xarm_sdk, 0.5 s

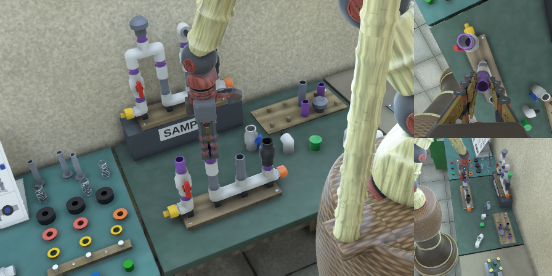R 431 300 231, 0 0 -100, 96 -30 0, 24. Base. Camera -493 565 1087, 73 -21 -65, -34 -94 -9
arm.set_servo_cartesian([430.7, 300.0, 230.8, 180.0, 0.1, 72.8])
arm.set_gripper_position(157)
base.move(0.0, 0.0, 0.0)

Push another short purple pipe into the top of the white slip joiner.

arm.set_servo_cartesian([429.9, 298.3, 212.1, 180.1, 0.3, 72.8])
arm.set_gripper_position(0)
base.move(0.0, 0.1, 0.0)
